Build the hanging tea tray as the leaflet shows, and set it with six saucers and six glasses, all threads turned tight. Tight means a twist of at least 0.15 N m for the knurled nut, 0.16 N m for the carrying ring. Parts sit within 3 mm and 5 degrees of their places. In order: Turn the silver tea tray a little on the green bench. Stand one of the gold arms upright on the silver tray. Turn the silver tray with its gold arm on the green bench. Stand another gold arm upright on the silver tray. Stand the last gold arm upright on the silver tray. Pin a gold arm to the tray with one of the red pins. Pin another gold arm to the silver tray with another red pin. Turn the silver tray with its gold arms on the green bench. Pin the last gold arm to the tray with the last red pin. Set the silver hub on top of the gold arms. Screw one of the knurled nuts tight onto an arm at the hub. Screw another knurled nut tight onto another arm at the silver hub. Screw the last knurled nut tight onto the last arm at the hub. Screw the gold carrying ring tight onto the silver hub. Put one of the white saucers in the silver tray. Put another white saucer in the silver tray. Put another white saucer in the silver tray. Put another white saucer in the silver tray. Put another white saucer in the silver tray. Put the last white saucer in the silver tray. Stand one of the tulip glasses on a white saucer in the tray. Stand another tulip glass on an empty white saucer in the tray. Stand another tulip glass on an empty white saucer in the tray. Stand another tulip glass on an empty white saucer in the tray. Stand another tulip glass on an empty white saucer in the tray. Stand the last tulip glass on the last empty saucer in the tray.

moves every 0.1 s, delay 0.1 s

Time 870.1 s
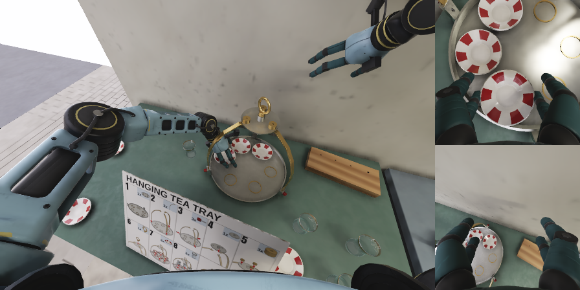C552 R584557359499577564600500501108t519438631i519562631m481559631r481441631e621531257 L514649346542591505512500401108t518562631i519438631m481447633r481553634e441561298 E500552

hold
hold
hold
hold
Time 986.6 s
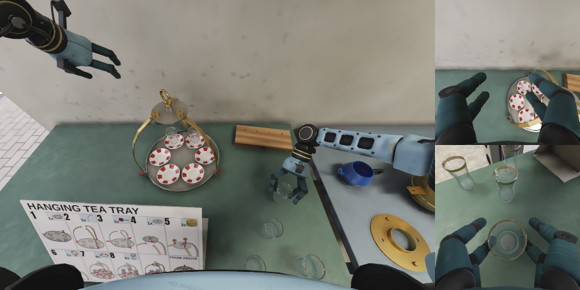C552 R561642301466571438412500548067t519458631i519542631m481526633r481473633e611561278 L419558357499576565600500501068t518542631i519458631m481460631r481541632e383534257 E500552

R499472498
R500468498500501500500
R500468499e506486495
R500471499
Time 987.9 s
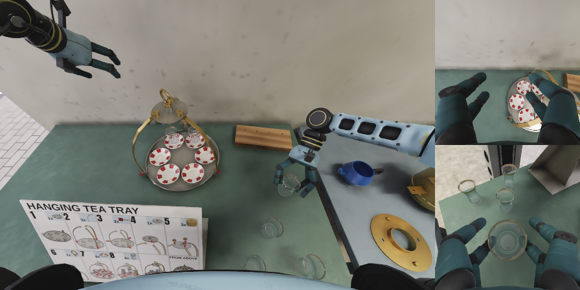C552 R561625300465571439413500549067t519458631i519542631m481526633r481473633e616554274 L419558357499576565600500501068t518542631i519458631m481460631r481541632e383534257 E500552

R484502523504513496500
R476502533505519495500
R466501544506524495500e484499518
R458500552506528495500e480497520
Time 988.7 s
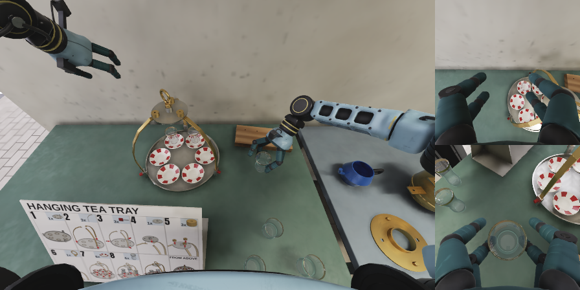C552 R540626327449579465444501583068t519458631i519542631m481526633r481473633e606554283 L419558357499576565600500501068t518542631i519458631m481460631r481541632e383534257 E500552

R444494552501529505500
R443494551500528507500
R444497546499527507500
R446500540499524507500
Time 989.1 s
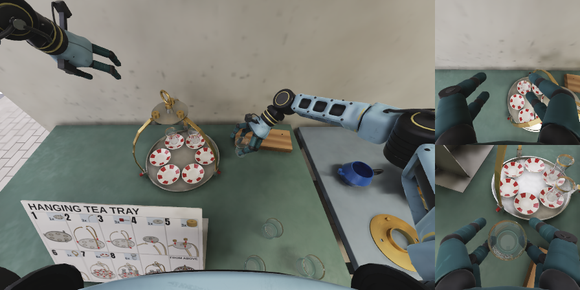C552 R521625344437576483472499596068t519458631i519542631m481526633r481473633e595557291 L419559357499576565600500501068t518542631i519458631m481460631r481541632e383535257 E500552

R450504529499520506500
R454506519499515505500
R459509506
R463511497500505502500
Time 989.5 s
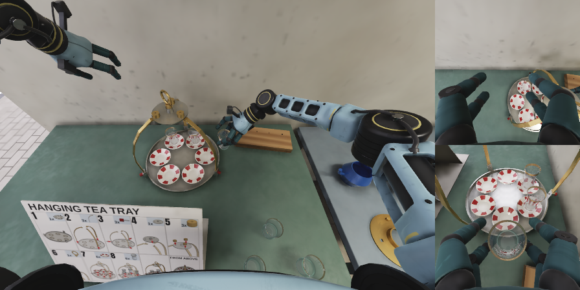C552 R507626353431572494491500600068t519458631i519542631m481526633r481473633e584561295 L419559357499576565600500501068t518542631i519458631m481460631r481541632e383535257 E500552

R465512492
R467513490
R470512490
R474510490
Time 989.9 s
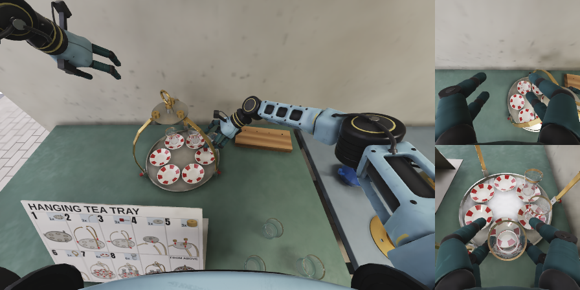C552 R493631352430571496495501600068t519458631i519542631m481526633r481473633e578565297 L419559357499576565600500501068t518542631i519458631m481460631r481541632e383535257 E500552

R480507492
R486505494
hold
hold
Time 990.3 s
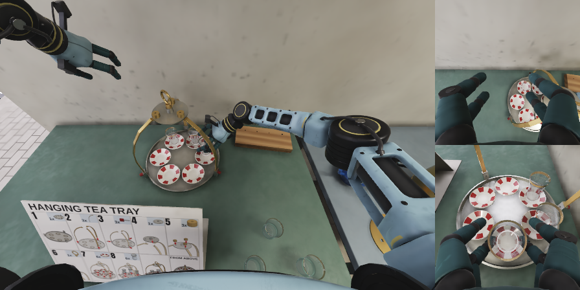C552 R487633350430571496495500600068t519458631i519542631m481526633r481473633e573567297 L420559357499576565600500501068t518542631i519458631m481460631r481541632e383535257 E500552

R500500498
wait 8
R502498499
hold
hold
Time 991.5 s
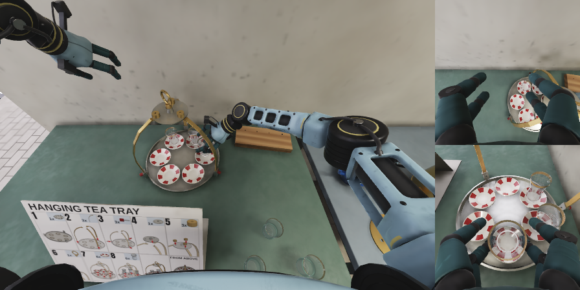C552 R486634349430571497496500600068t519458631i519542631m481526633r481473633e573567297 L420559357499576565600500501068t518542631i519458631m481460631r481541632e383535257 E500552

R502499499
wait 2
R501502499
R501506499
R501510499
R501514499501500500500
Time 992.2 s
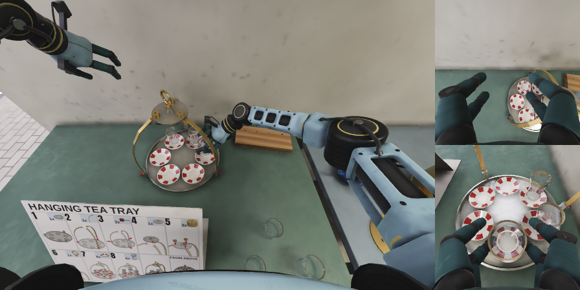C552 R487634349430571497496500600068t519458631i519542631m481526633r481473633e573567297 L420559357499576565600500501068t518542631i519458631m481460631r481541632e383535257 E500552

R501514498
R501512498
hold
hold
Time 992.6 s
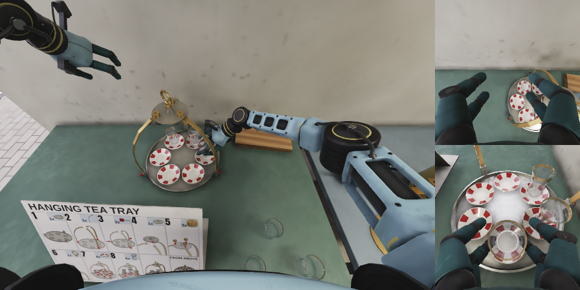C552 R487638349430571497495500600068t519458631i519542631m481526633r481473633e571570297 L420559357499576565600500501068t518542631i519458631m481460631r481541632e383535257 E500552

hold
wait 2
R501500499
R500502499
R500503499
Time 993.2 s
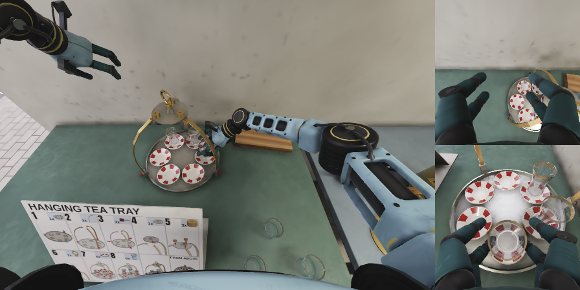C552 R487640349430571497496500600068t519458631i519542631m481526633r481473633e571571296 L420559357499576565600500501068t518542631i519458631m481460631r481541632e383535257 E500552

R500503499500501501500
R500501499
hold
R501499499500500500500
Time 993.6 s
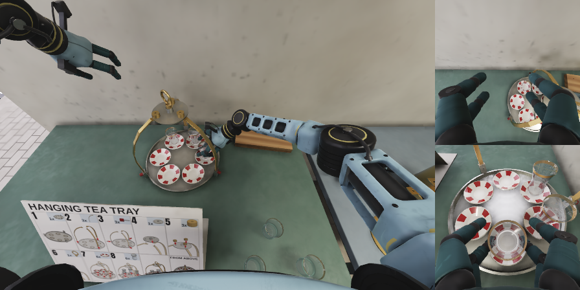C552 R486641349429571497496500600068t519458631i519542631m481526633r481473633e571572296 L420559357499576565600500501068t518542631i519458631m481460631r481541632e383535257 E500552

hold
hold
hold
Rm500514500r500486500
Rm500516501r500484501
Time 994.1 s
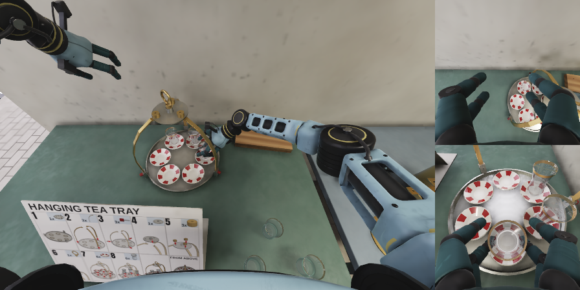C552 R486641350429571497496500600068t519458631i519542631m481526633r481473633e570572296 L420559357499576565600500501068t518542631i519458631m481460631r481541632e383535257 E500552

Rm500516500r500484500
Rm500512499r500489499
Rm500503498r500498498
Rm500499498
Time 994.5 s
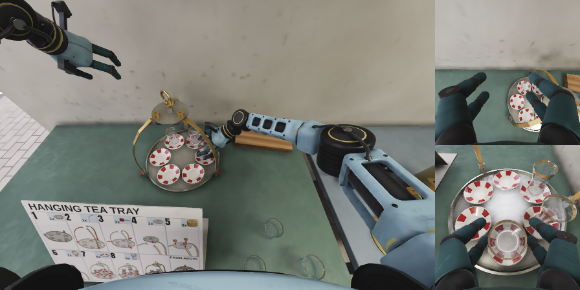C552 R486641350429571497496500600068t519458631i519542631m481542633r481458634e570572296 L420559357499576565600500501068t518542631i519458631m481460631r481541632e383535257 E500552

Rr500503498
Rm500498499
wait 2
R503497499m500502500r500498500
R505495499
R510490499
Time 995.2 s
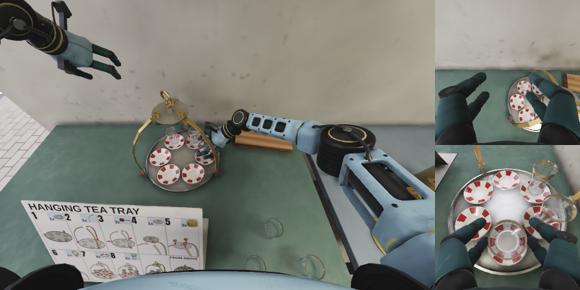C552 R486641350429571497496500600068t519458631i519542631m481540631r481460631e571572296 L420559357499576565600500501068t518542631i519458631m481460631r481541632e383535257 E500552

R515486499
R520482501e517487501
R525481502e519487500
R528481504e519488499
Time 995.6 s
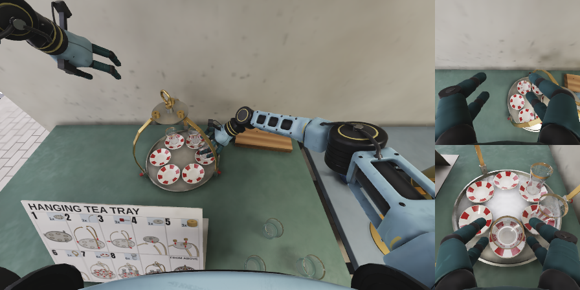C552 R490637350429571498496500600068t519458631i519542631m481542631r481458631e575569296 L420559357499576565600500501068t518542631i519458631m481460631r481541632e383535257 E500552

R530482505e518491498
R531484506e516493497
R531484507e515494496
R532485507500499500500e514494496
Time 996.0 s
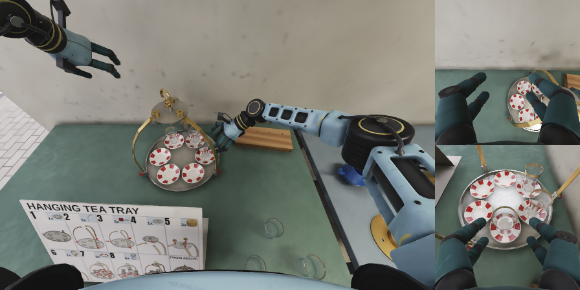C552 R499631352429571498496500600068t519458631i519542631m481542631r481458631e582565296 L419558357499576565600500501068t518542631i519458631m481460631r481541632e383534257 E500552

R532485505500498500500e513494497
R531484498501494500500
R530482489501489499500
R530482474502480499500
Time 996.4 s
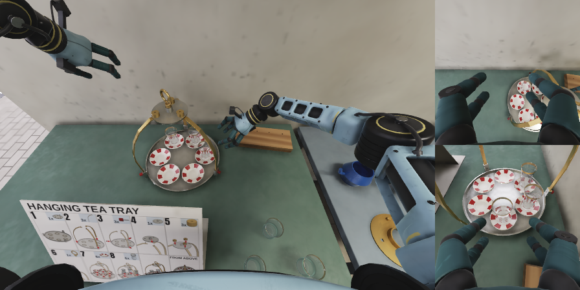C552 R509626354429571496494499600068t519458631i519542631m481542631r481458631e587562294 L419558357499576565600500501068t518542631i519458631m481460631r481541632e383534257 E500552

R529484460502472498500
R529487446503463497500
R528491437503457497500e514490494
R528496432503454496500e514490492
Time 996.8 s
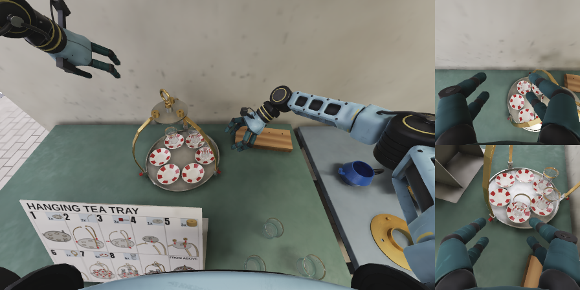C552 R519621343434572481468497595068t519458631i519542631m481542631r481458631e594559291 L419558357499576565600500501068t518542631i519458631m481460631r481541632e383534257 E500552

R528500429503453496500e511491495
R528503428503452496500e511492493
R528505428503451496500e511493493
R527506428503451496500e510493493
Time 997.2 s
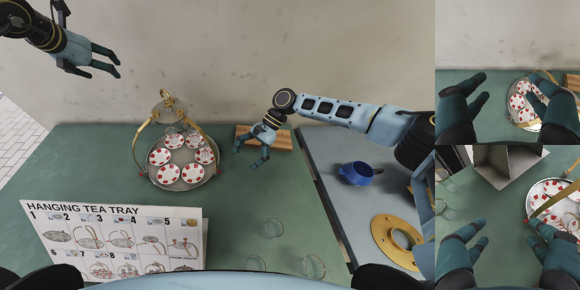C552 R528620321454577455426495567068t519458631i519542631m481542631r481458631e600556288 L419558357499576565600500501068t518542631i519458631m481460631r481541632e383534257 E500552

R527508427503452496500e507495495
R526509429502454496500e507495495
R525513431502456496500
R522517438502463496500
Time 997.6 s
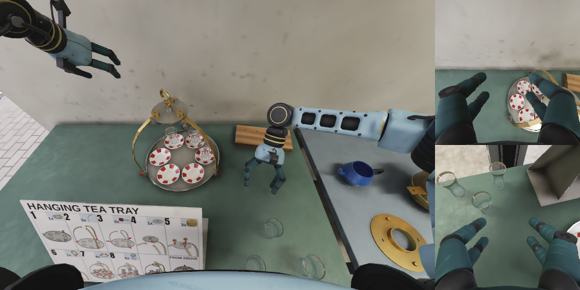C552 R538623298484580442402496521068t519458631i519542631m481542631r481458631e604554285 L419558357499576565600500501068t518542631i519458631m481460631r481541632e383534257 E500552

R518519447502471497500
R513521459501481498500
R509521470500489499500
R506518481
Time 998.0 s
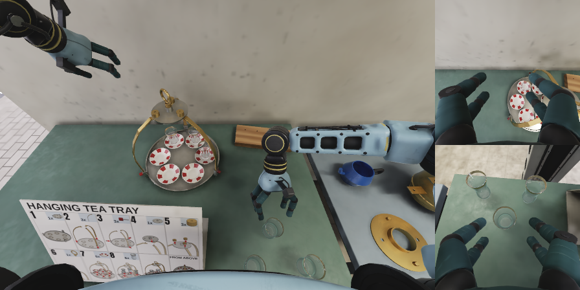C552 R545629280508582443401499486068t519458631i519542631m481542631r481458631e606555284 L419558358499576565600500501068t518542631i519458631m481460631r481541632e383534257 E500552

R503513488500498500500
hold
R501503496
hold
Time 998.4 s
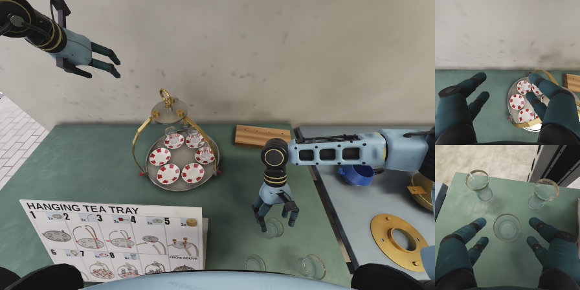C552 R546634275511582443402500481068t519458631i519542631m481542631r481458631e606557284 L419558358499576565600500501068t518542631i519458631m481460631r481541632e383534257 E500552

hold
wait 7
R500501499
hold
hold
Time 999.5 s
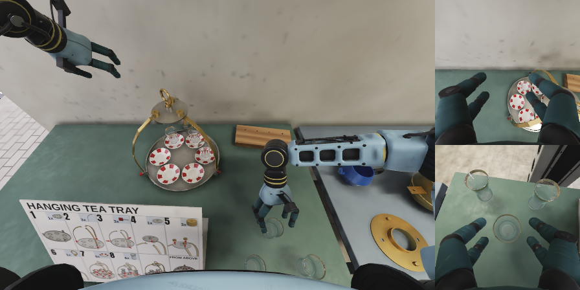C552 R546634275511582444402500481068t519458631i519542631m481542631r481458631e606557283 L419558358499576565600500501068t518542631i519458631m481460631r481541632e383534257 E500552

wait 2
R500501498
R501503497
R501507494
R502511492
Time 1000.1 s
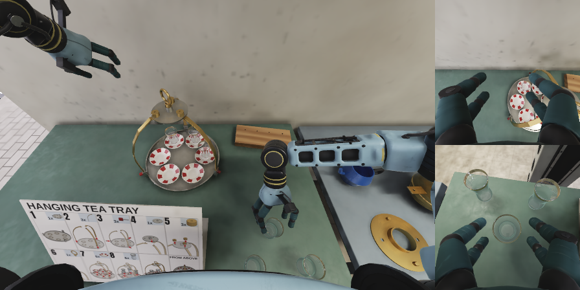C552 R546634275511582443402500481068t519458631i519542631m481542631r481458631e606557284 L419558358499576565600500501068t518542631i519458631m481460631r481541632e383534257 E500552

R502514490e498503501
R503516489e498503501
R503515489e499504500
R502514490
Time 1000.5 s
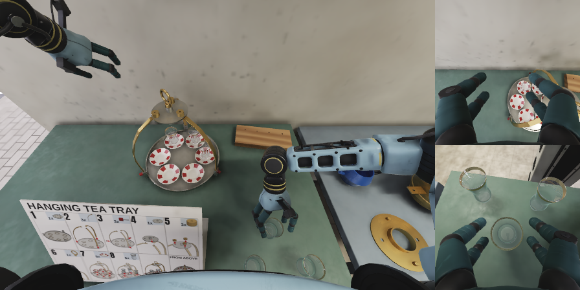C552 R546639272511582443402500481068t519458631i519542631m481542631r481458631e606559284 L419558358499576565600500501068t518542631i519458631m481460631r481541632e383534257 E500552

R502510492
R501507494
R501504496
hold
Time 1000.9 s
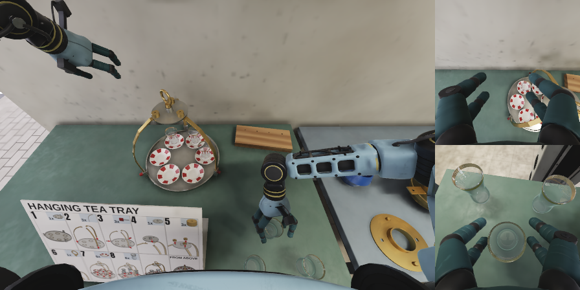C552 R547643270511582443402500481068t519458631i519542631m481542631r481458631e606561283 L419558358499576565600500501068t518542631i519458631m481460631r481541632e383534257 E500552

hold
hold
Rm500492500r500508500
Rm500486500r500513500
Rr500513500
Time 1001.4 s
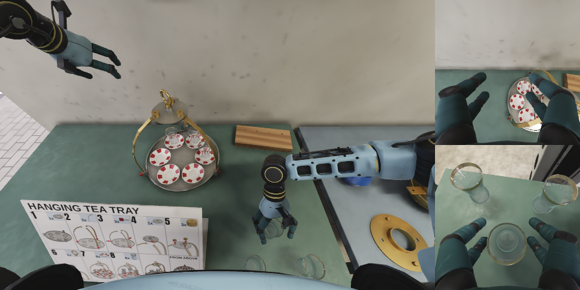C552 R547644269511582444402500481068t519458631i519542631m481541631r481459631e606561283 L419558358499576565600500501068t518542631i519458631m481460631r481541632e383534257 E500552

Rm500488500r500512500
Rm500489500r500511500
Rm500489500r500511500
Rm500489499r500511499
